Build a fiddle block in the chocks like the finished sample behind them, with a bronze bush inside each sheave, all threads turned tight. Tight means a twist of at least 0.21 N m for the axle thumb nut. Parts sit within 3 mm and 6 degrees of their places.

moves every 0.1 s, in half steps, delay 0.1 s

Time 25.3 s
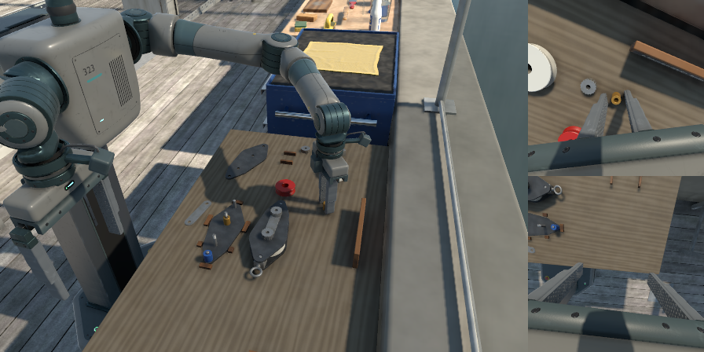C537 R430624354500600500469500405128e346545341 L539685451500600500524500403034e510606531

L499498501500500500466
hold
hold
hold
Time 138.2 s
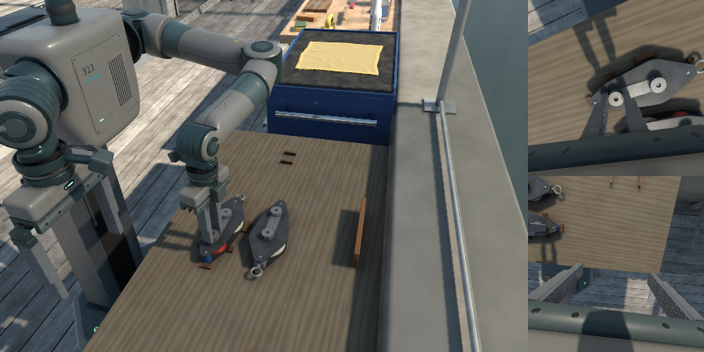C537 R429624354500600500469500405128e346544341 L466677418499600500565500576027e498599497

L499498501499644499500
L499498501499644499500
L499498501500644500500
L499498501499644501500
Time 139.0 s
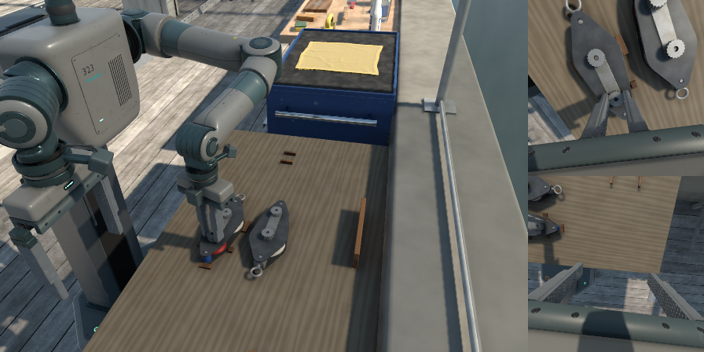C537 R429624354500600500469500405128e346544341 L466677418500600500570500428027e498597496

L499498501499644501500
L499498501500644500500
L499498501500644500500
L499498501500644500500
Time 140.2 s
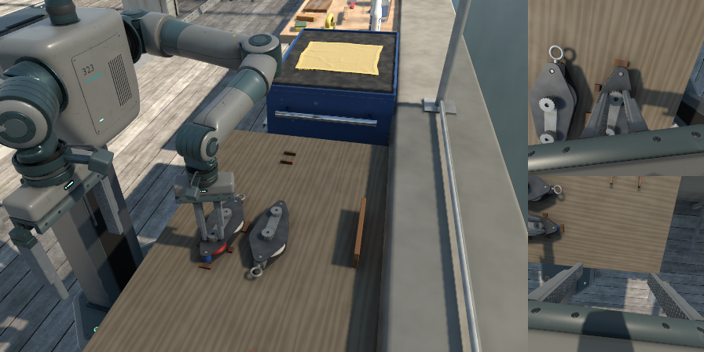C537 R429624354500600500469500405128e346544341 L466677418500600500401500513027e498595496

hold
hold
hold
hold
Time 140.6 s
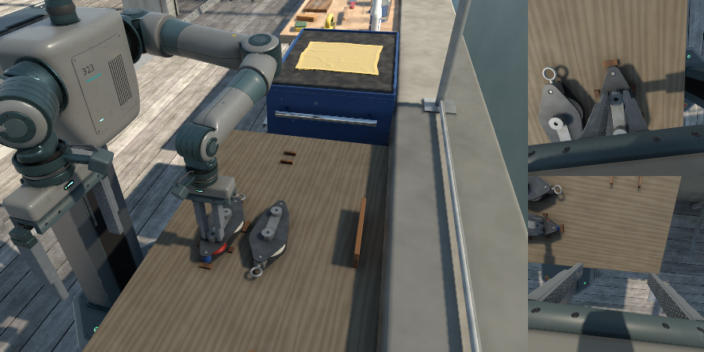C537 R430624354500600500469500405128e346544341 L466677418500600500404500527027e498595496

L499498501500454500511
L499498501500408500500
L499498501500372500500
L499498504500360500500e500498500
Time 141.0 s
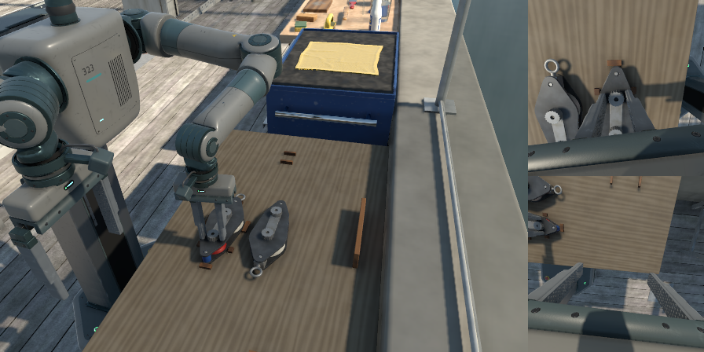C537 R430624354500600500469500405128e346544341 L466677418500600500400500497038e498595496

L499498504500356500500
L499498504500356500500
L499498501500356500500
L499498501500356500500
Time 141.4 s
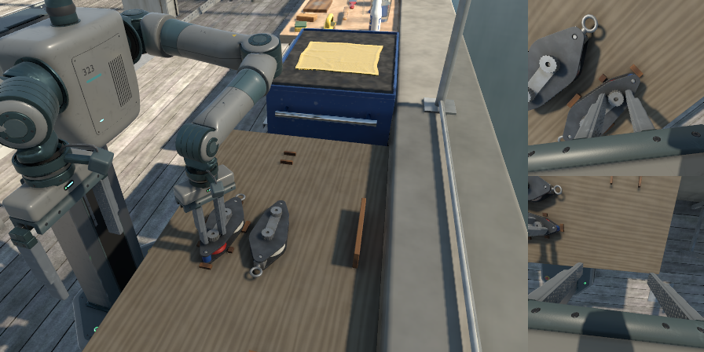C537 R429624354500600500469500405128e346545341 L466677418500600500435500424038e498595496

L499498501500356500500
L497498503500356500500
L499498504500358500500
L499498504500358500500
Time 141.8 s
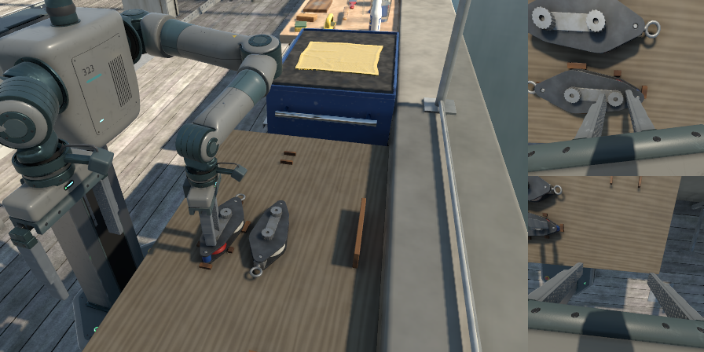C537 R430624354500600500469500405128e346545341 L466677418500600500512500401038e498596496

L500498503500358500500
L499498501500356500500
L499498501500356500500
L499498501500356500500
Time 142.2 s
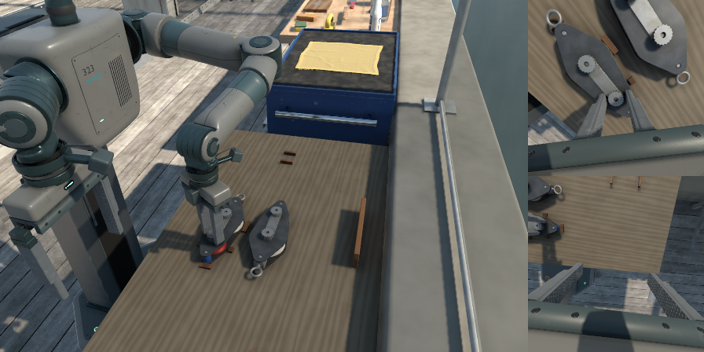C537 R430624354500600500469500405128e346545341 L466677418499600500582501442038e498597496

L499498501499356499500
L499498501499356499500
L497498503500356500500
L499498504500356500500
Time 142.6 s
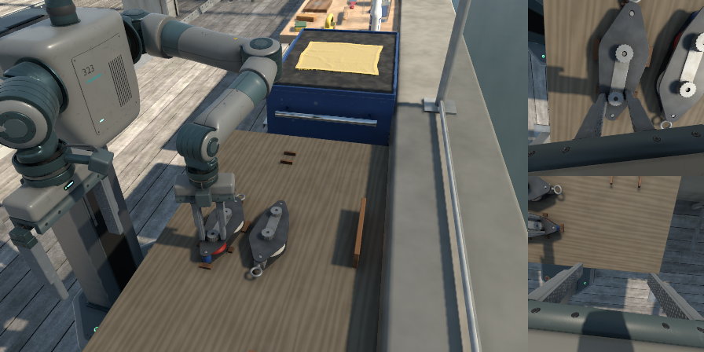C537 R429624354500600500469500405128e346545341 L466677418500600500598500522038e498598497

L499498504500356500500
L500498503500358500500
L499498501500358500500
L499498501500372500462
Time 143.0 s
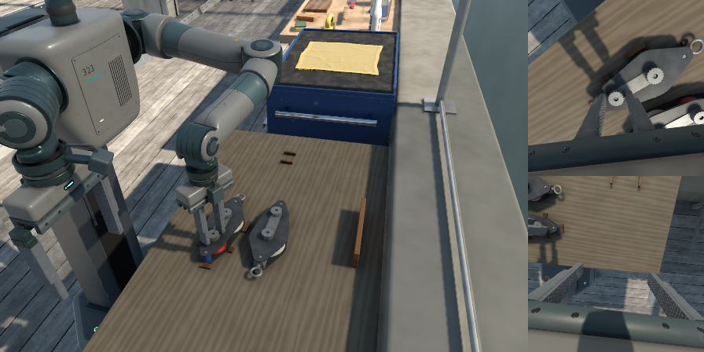C537 R429624354500600500469500405128e346545341 L466677418500600500550500587038e498599497

L499498501500444500500
L499498501500530500500
L499498501500594500500
L499498501500622500500
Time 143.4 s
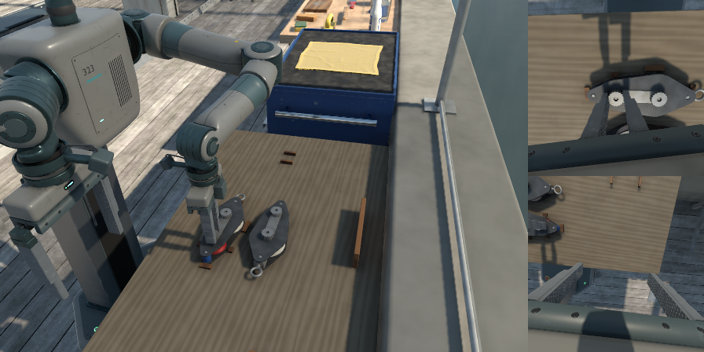C537 R430624354500600500469500405128e346545341 L466677418500600500527500596027e498600497

L499498501500628500500
L499498501500630500500
L499498501500630500500
L499498501500632500500
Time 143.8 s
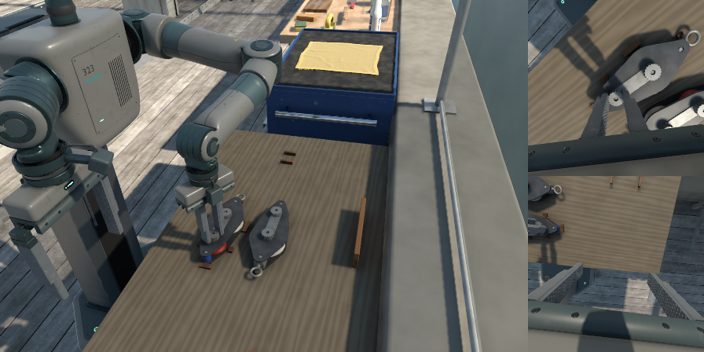C537 R430624354500600500469500405128e346545341 L466677418500600500585500553027e498599496

L499498501500632500500
L499498501499632499500
L499498501499630499500
L499498501500630500500
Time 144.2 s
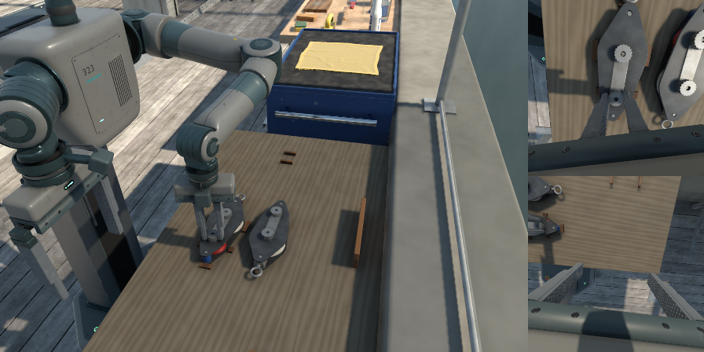C537 R429624354500600500469500405128e346545341 L466677418500600500598500479027e498598496

L499498501500630500500
L499498501499632501500
L499498501499632501500
L499498501499632501500
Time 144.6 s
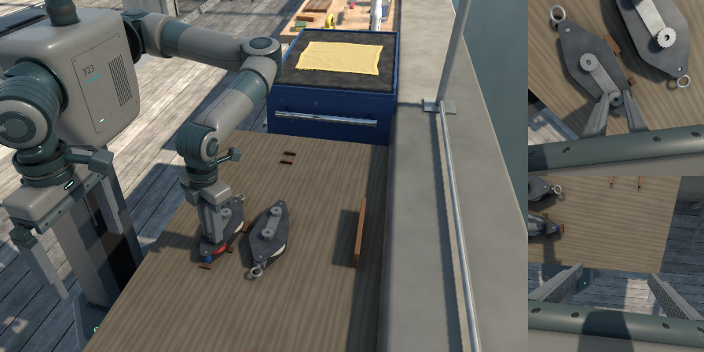C537 R429624354500600500469500405128e346545341 L466677418500600500557500418027e498597496

L499498501500630500500
L499498501500630500500
L499498501500630500500
L499498501500632500500
